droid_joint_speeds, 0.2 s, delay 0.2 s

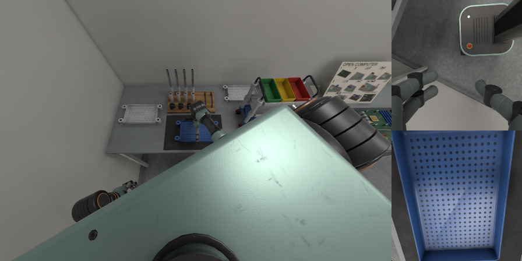R joints 4 0 80 0 -84 31, 435 -239 61, 0 0 -100, 86 -52 0, 126, tips 0 -94 133, 12 93 134, -12 93 134. L joints -36 7 135 15 -96 0, 233 215 187, 3 -16 -99, -99 10 -5, 50, tips 0 34 145, 12 -33 146, -12 -33 146. Torso joints 879. Base. Head -31 65. Camera 104 -31 866, 36 -22 -91, -51 -86 0

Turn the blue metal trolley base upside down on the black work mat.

[0.04, 0.01, -0.28, 0.03, 0.25, 0.02, 0.00, 0.000, 0.000, 0.000, 0.000, 0.000, 0.000, 0.000, 0.000, 0.000, 0.00, 0.00, 0.00, 0.00, 0.00, 0.00, 0.60, 0.000, 0.000, 0.000, 0.000, 0.000, 0.000, 0.000, 0.000, 0.000, 0.000, 0.000, 0.000, 0.00, 0.00, 0.00]
